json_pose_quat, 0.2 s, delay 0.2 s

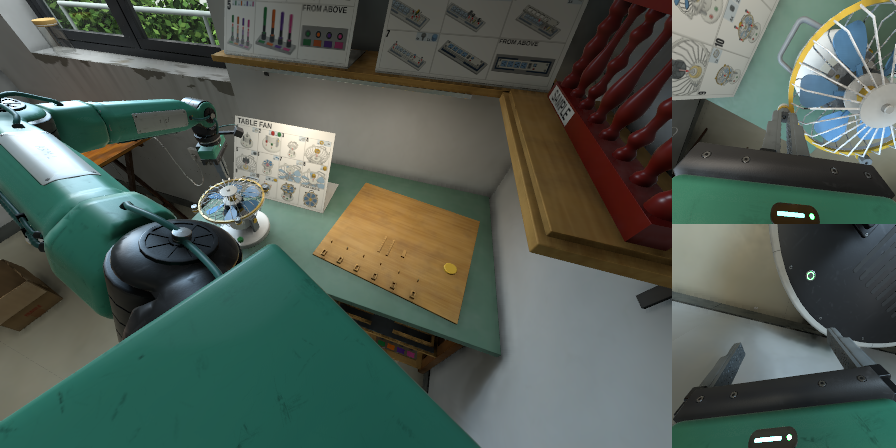R -81 -305 435, 0 1 -100, 64 77 1, 110. L 298 812 965, 0 2 -100, -67 -75 -1, 8. Base. Head 46 49. Camera 104 58 1470, 46 47 -75, 72 -70 0
{"right": {"position": [-0.081, -0.305, 0.435], "rotation": [0.001, -0.338, -0.941, -0.006], "gripper": 0.110}, "left": {"position": [0.298, 0.812, 0.965], "rotation": [0.008, -0.934, 0.357, 0.002], "gripper": 0.008}, "base": [0.000, 0.000, 0.000], "head": [0.800, 0.848]}

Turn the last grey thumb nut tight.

{"right": {"rotation": [0.002, -0.338, -0.941, -0.006]}, "left": {"position": [0.299, 0.811, 0.962], "rotation": [0.007, -0.681, 0.732, 0.004], "gripper": 0.009}, "head": [0.799, 0.849]}
